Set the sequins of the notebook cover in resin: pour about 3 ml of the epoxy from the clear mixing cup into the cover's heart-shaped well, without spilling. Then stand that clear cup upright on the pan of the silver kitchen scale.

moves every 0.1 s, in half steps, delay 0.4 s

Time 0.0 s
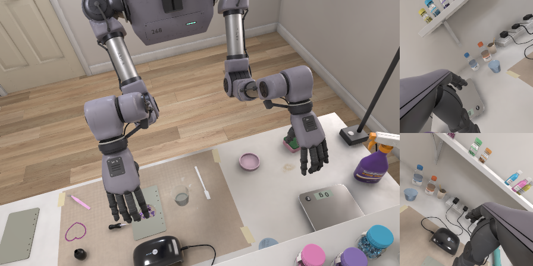C549 R451655330500600500527500404096t515488623i526605624m505606625r484606622l460602603e441659413 L561673367500600500473500596096t515512623i526395624m505394625r484394622l460398603e524669449

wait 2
Rr501490501l500498501
Rr504458494l505476507
Rr505437467l511447495
Rr504449447l512440467
Rr501477457l507461453
Rr500496479l502489466
Rr500499493l499501485
Rr500500495l500501494
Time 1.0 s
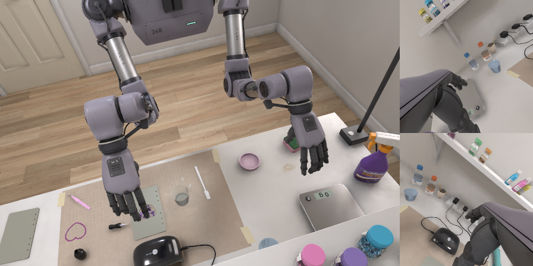C549 R451655330500600500527500404096t515488623i526605624m505606625r489550603l469561606e441659413 L561673367500600500473500596096t515512623i526395624m505394625r484394622l460398603e524669449

R493504501t500503501i500497501m500496500 L501504507
R483508503500500497500t500507501i499493501m500493500 L501508518
R465520507501500493500t500508501i499494501m500495500 L501516541503498500500
R443530508503500489500t500504501i500496500m500495500 L501524564504496499500
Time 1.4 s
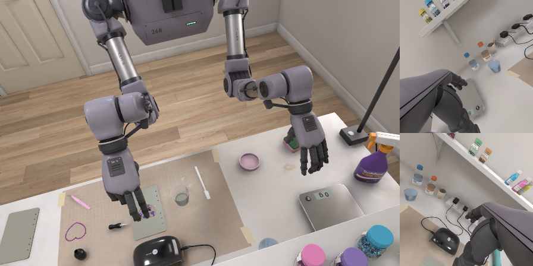C549 R451655330500600500527500404096t515488623i526605624m505606625r489539569l473538563e441659413 L561673367500600500473500596096t515512623i526395624m505394625r484394622l460398603e524669449

R425540512504500484500t500503500i500497500m500495500 L499532585504496499500
R411546515506500483500t500511502i500496501m500494501r500500498l500500499 L499534599504496499500
R402552518506500480500t500501500i500499500m500499500r500500499 L499532607507494499500
R404550516506500480500t500502500i500499500m500498500 L498526609507494499500
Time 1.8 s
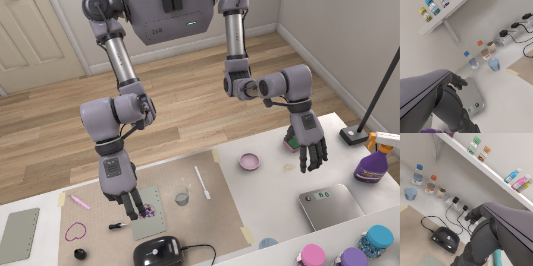C549 R446657331503600501527500404089t515495624i525599626m505600625r489540567l473537560e432663414 L561675373500600501472499596096t515512623i526395624m505394625r484394622l460398603e523673456

R404550516506500480500t500514500i500493500m500492499r500501499l500501498 L495526606510496499500
R404552516504500479500t500498499i500501499m500500499r500500501l500500501 L494530605513498499500
R404552516504502479500t500495499i500502499m500503500r500500501l500500501 L491538599517498500500
R404550516504502479500 L490544595521500502500
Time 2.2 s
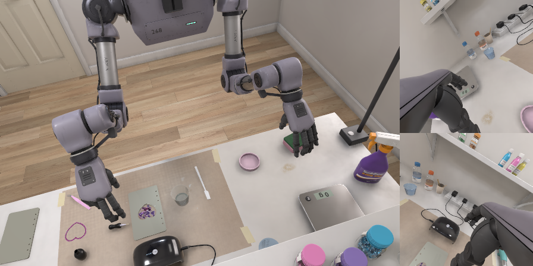C549 R428667334515599505527500404080t515500625i525596626m505596626r489540565l473537559e398668420 L561682394501600504468496595096t515512623i526395624m505394625r484394622l460398603e521680474

R405550515503500480500i500501500 L487546592525500503500
R407550514504500482500 L487546595525500503500
R407548514504502482500 L485544599527500504500
R409546514504502482500 L487538600527500504500
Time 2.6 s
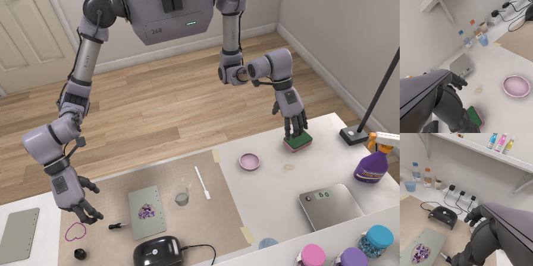C549 R409678338529595509527501404080t515500625i525595625m505595625r489540566l473537559e364658433 L559689417501599513467488594096t515512623i526395624m505394625r484394622l460398603e519683492

R415544514503502483500 L485532593525500503500
R419544512504500484500 L487526583523500503500
R424542511504500484500 L488518568518500502500
R432536511503500486500 L493510547513500501500
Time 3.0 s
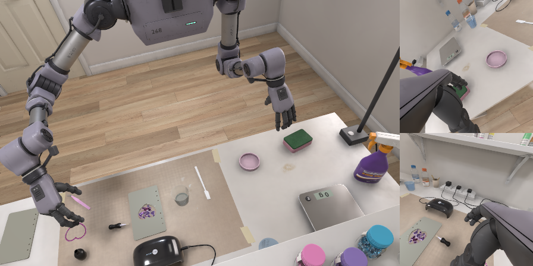C549 R390688341541590512527500404083t515498624i525596625m505596625r489540566l473538560e347643439 L556698438499595531468470590096t515512623i526395624m505394625r484394622l460398603e518682509

R450526507501500490500 L497506523507500501500
R466518505503500494500
R484510504 L500500500
R493504501
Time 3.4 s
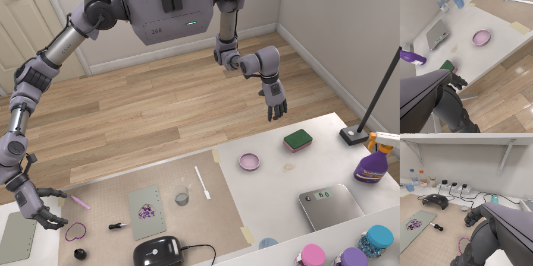C549 R374697344552584515527500404083t515498624i525596625m505596625r489540566l473538560e345639439 L553703455497589545468457584096t515512623i526395624m505394625r484394622l460398603e516680520

hold
hold
hold
B500503500
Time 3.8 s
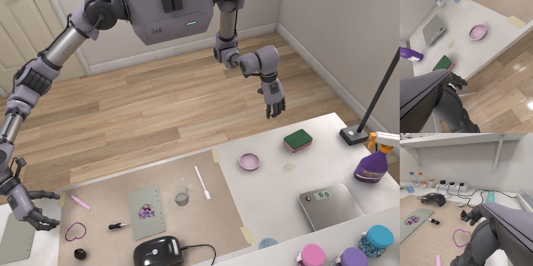C549 R368700345555582516527500404083t515498624i525596625m505596625r489540566l473538560e346640437 L553703456497588546468455584096t515512623i526395624m505394625r484394622l460398603e516679521

B502511500
R503502500 B503522500
B505533500
B506543500
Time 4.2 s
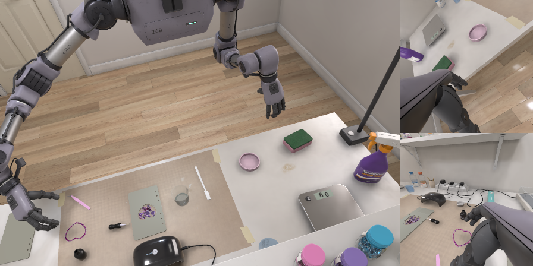C549 R367700345555582516527500404083t515498624i525596625m505596625r489540566l473538560e347640437 L553703456497588546468455584096t515512623i526395624m505394625r484394622l460398603e516679521

B507551500
B508559501
B509564501
B509567501
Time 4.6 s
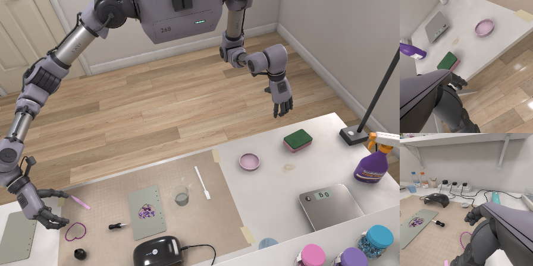C549 R380700346555582516527500404083t515498624i525596625m505596625r489540566l473538560e359640439 L565703458497588546468455584096t515512623i526395624m505394625r484394622l460398603e528679522

B509568500
B509567500
B509565500
B509560500
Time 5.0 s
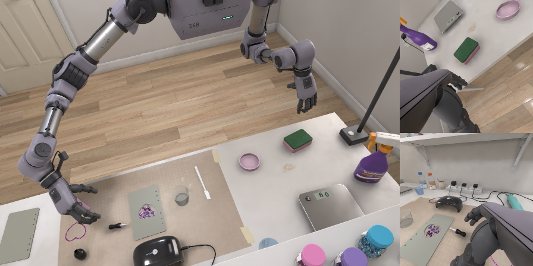C549 R407700350555582516527500404083t515498624i525596625m505596625r489540566l473538560e386640442 L592703462497589546468455583096t515512623i526395624m505394625r484394622l460398603e555679526

B508554500
B507548500
B505539501
B504529501
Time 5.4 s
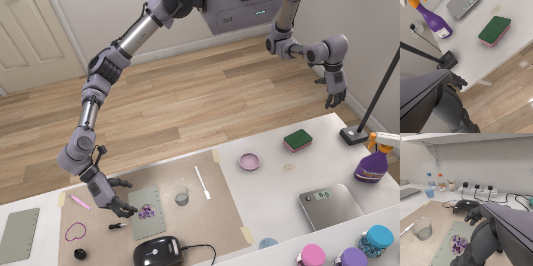C549 R435700354555582516527500404083t515498624i525596625m505596625r489540566l473538560e413640446 L620703466497588546468455583096t515512623i526395624m505394625r484394622l460398603e582679530

B502518500
hold
hold
hold
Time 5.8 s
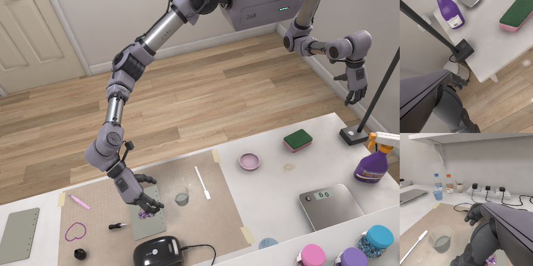C549 R452700356555582516528500404083t515498624i525596625m505596625r489540566l473538560e431640448 L637703468497588546468455583096t515512623i526395624m505394625r484394622l460398603e600679532

hold
hold
hold
hold
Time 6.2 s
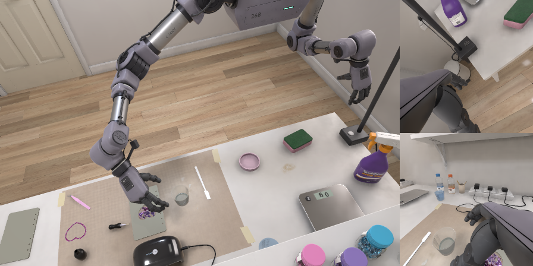C549 R453700356555582516527500404083t515498624i525596625m505596625r489540566l473538560e432640449 L638703468496589546468455583096t515512623i526395624m505394625r484394622l460398603e601679533

R507506501t500502500i500497500m500498500
R516514504t500504501
R530526507t500517501i499491501m500492500r500500498l500500498
R540532512t500501500i500499500m500498500r500501500l500501500
R542536512t500509500i500495501m500495500r500500499l500500499
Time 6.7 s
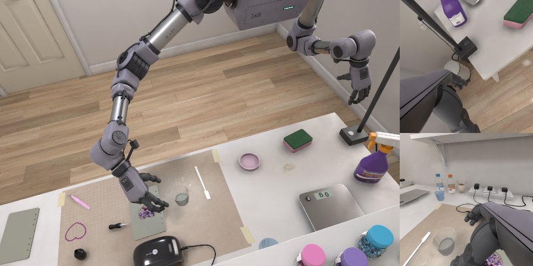C549 R453700356555582516527500404083t515498624i525596625m505596625r489540566l473538560e432640449 L638703468496589546468455583096t515512623i526395624m505394625r484394622l460398603e601679533

R538532510t500493499i500503500m500502500r500500501l500500501
R532526507t500495499m500502500
R525520506
R518514504
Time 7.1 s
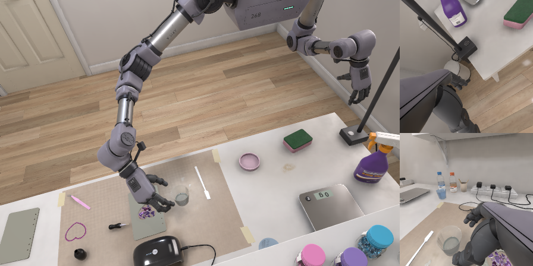C549 R460706358555582516528500404069t515507625i524590626m505591625r489540565l473538559e434645451 L638703468497588546468455583096t515512623i526395624m505394625r484394622l460398603e601679533

R511508503
hold
hold
hold
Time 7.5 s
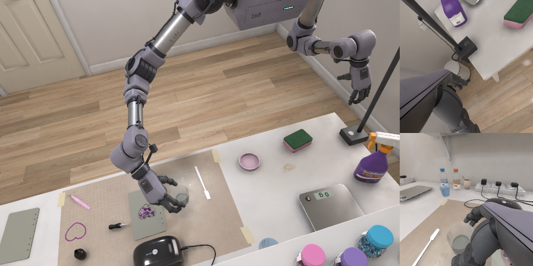C549 R466711360555582516528500404075t515502624i525592626m505593625r489540566l473538559e437649453 L638703468497588546468455583096t515512623i526395624m505394625r484394622l460398603e601679533

hold
Rt500503500m500498500
Rt500506500i500498499m500495500
hold
Rt500505500i500497500m500495500
Rt500505500i499494500m500495500
Rt500505500m500495500
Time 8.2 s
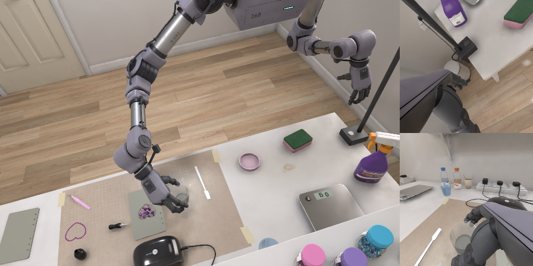C549 R467712360555582516528500404072t515504624i525591626m505591625r489540566l473538559e437650453 L638703468497588546468455583096t515512623i526395624m505394625r484394622l460398603e601679533

Rt500505500i500495500m500495500
Rt500504500i500495500m500495500
Rt500504500i500495500m500495500
Rt500504500i500495500m500495500
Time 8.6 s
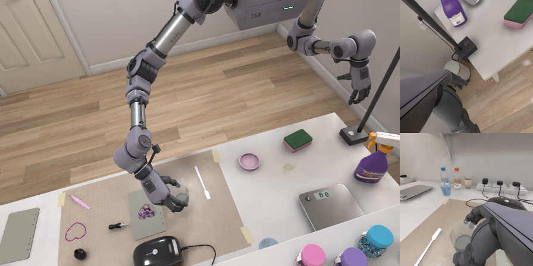C549 R467712360555582516527500404060t515510624i524585625m505584625r489540566l473538559e437650453 L638703468497588546468455583096t515512623i526395624m505394625r484394622l460398603e601679533

Rt500501500i500499500m500499500
Rt501509499i500497500m500497499r500500499l500500499
Rt501518498i500493499m500493498r500500497l500500497
Rt501523496i499490499m500490497
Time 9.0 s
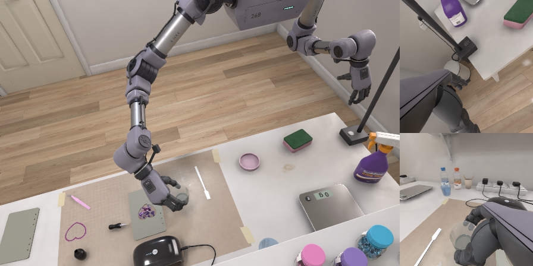C549 R467712360555582516527500404052t515512624i524581625m505579626r489540566l473538559e437650453 L638703468497588546468455583096t515512623i526395624m505394625r484394622l460398603e601679533

R500498500t501521497r500500497
R500492500t502522496i499487498m500488497r500500497l500500498
R497484500l500500498
R492474497499500501500i499488499r500500497l500500498
R483466494499500504500m500489498r500501497l500501498
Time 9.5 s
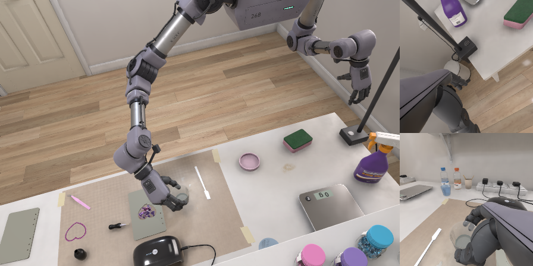C549 R467712360555582516527500404049t514515624i524580625m505579625r489540563l473538557e437650453 L638703468497588546468455583096t515512623i526395624m505394625r484394622l460398603e601679533

R463466488499500510500
R444472483496500516500r500501498l500501498
R427480477493500521500
R421488474493500524500r500501498l500501498
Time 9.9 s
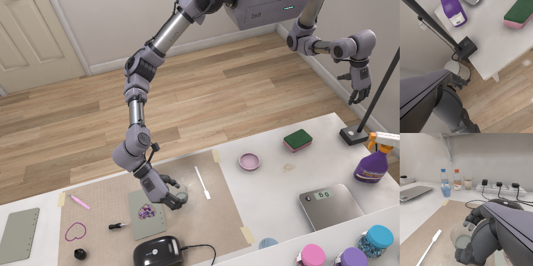C549 R466708359554583515527500404048t514515624i523580625m505578625r489540560l473538554e434646453 L638703468496588546468455583096t515512623i526395624m505394625r484394622l460398603e601679533

R417492473494500525500
R417494473494500525500
R422496475493500524500
R432498480493500527500
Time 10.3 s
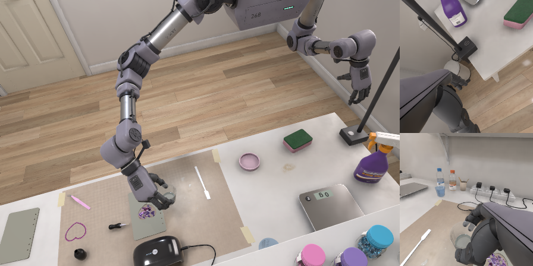C549 R453703355544589512527500404048t514515624i523580625m505578625r488541557l473539552e432641450 L638703468496589546468455583096t515512623i526395624m505394625r484394622l460398603e601679533

R451500484493500530500
R470504490491502531500
R489508497491500531500
R501512501490500532500
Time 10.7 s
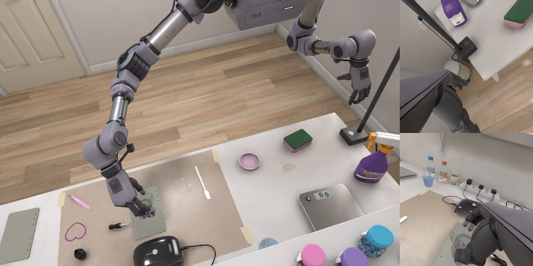C549 R436702350527596508527500404048t514515624i523580625m505578625r488542556l472540551e433640446 L638703468497589546468455583096t515512623i526395624m505394625r484394622l460398603e601679533

R507512501491500534500
R507512501491500534500
R507510501491500531500
R507508501491500525500
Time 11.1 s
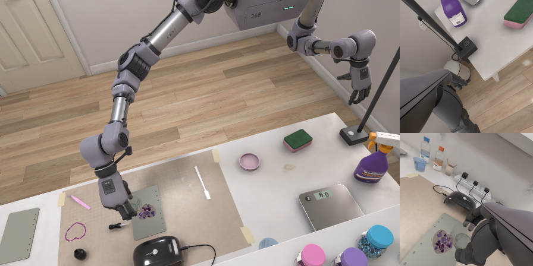C549 R429703348505600502527501404048t514515624i523580625m505578625r488542556l472540551e433642449 L638703468497588546468455583096t515512623i526395624m505394625r484394622l460398603e601679533

R504506501493500518500
R501504499496500513500t504522496r500501500l500501500
hold
hold
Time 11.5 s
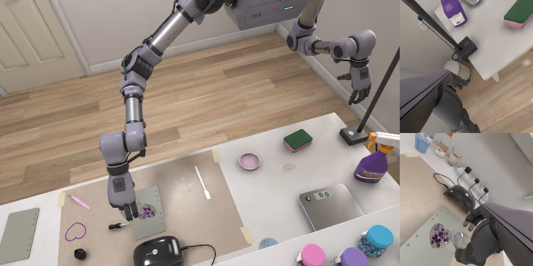C549 R430705348483598496527500404048t514515624i523580625m505578625r488542556l472540551e435647454 L638703468497588546468455583096t515512623i526395624m505394625r484394622l460398603e601679533

hold
hold
hold
R501502501499500507500
